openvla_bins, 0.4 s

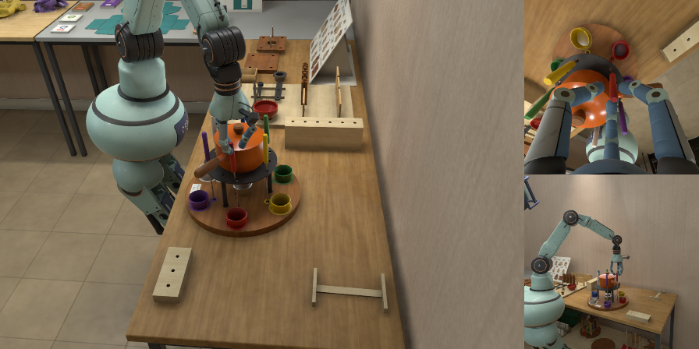R -72 -74 1128, 4 78 62, -98 14 -11, 25, tips 0 -21 147, 18 10 147, -18 10 147. Base. Camera 882, -3 -79 -62

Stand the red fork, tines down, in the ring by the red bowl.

114 108 113 128 128 128 56 128 125 128 131 129 128 125 130 128 128 128 128
